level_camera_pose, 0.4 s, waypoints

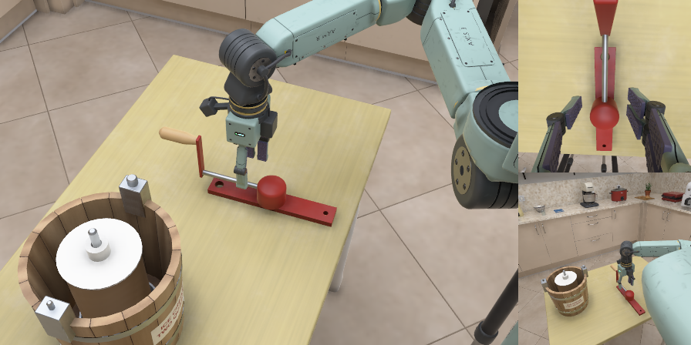R -15 799 726, 0 100 0, 32 0 95, 66. Base. Camera 887, 0 75 66, 100 0 0
R496700432500600500532500595066 B500500500

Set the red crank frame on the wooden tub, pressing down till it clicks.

R496704432500600500532500595066
